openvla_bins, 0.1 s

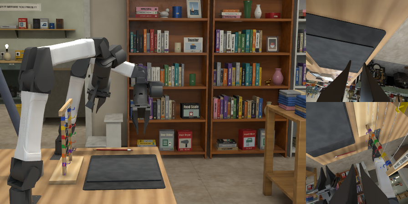R -206 28 1538, -22 67 71, -98 -18 -13, 11. L -50 126 1801, 4 90 -44, 100 -1 7, 24. Camera 1303, 0 -99 -14

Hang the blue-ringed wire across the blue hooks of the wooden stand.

131 127 125 131 130 122 37 128 128 128 128 128 128 82
